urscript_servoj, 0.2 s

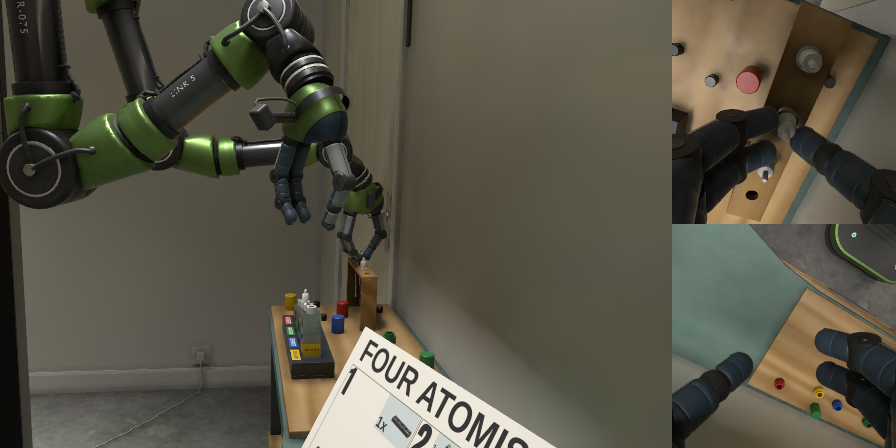R joints 12 -4 132 -26 -96 -147, 421 -340 1138, 0 0 -100, -57 82 0, 38, tips 0 -28 145, 12 27 147, -12 27 147. L joints -6 9 87 -15 -59 -156, 593 194 973, 0 0 -100, 97 25 0, 7, tips 0 13 145, 12 -12 146, -12 -11 146. Torso joints 816. Base. Camera 330 -1088 1251, 16 97 -16, 99 -15 3
servoj([0.2027, -0.0689, 2.3050, -0.4585, -1.6783, -2.5664]) # right
rq_move(178) # right
set_thumb([0.000, -0.028, 0.145]) # right
set_index([0.012, 0.027, 0.147]) # right
set_middle([-0.012, 0.027, 0.147]) # right
servoj([-0.0991, 0.1652, 1.5231, -0.2623, -1.0315, -2.7293]) # left
rq_move(241) # left
set_thumb([0.000, 0.013, 0.145]) # left
set_index([0.012, -0.012, 0.146]) # left
set_middle([-0.012, -0.011, 0.146]) # left
set_torso([0.816])
set_base([0.000, 0.000, 0.0000])

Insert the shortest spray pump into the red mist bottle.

rq_move(177) # right
servoj([-0.1033, 0.1693, 1.6469, -0.2483, -1.1566, -2.7612]) # left
rq_move(245) # left
set_thumb([0.000, 0.012, 0.144]) # left
set_index([0.012, -0.010, 0.146]) # left
set_base([0.000, 0.000, -0.0001])
